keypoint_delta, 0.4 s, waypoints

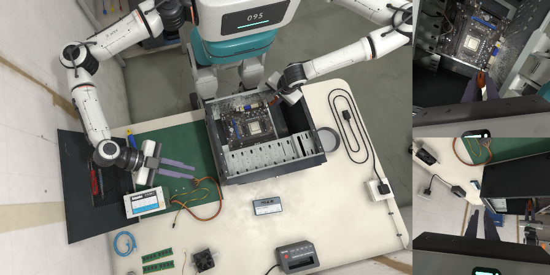R -62 782 64, 83 53 -16, 19 0 98, 16. L 273 953 377, 0 100 7, -72 -5 69, 20. Base. Camera 1802, -1 97 22, 100 1 0

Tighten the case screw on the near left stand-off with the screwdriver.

R500500500 L502500502513501486480499510 B500500500
